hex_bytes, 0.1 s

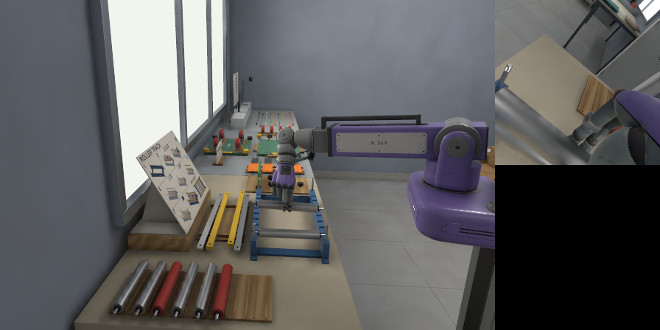R 138 489 1142, -2 100 -1, -14 -1 -99, 24, tips 15 27 122, 23 66 123, 6 66 123, -8 28 65, -17 31 57. Base. Camera 633, 0 29 96, 100 -1 0

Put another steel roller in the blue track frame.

8157DF8B68028067CAE6480080080080080080080080080080180D7F6800800800800800800
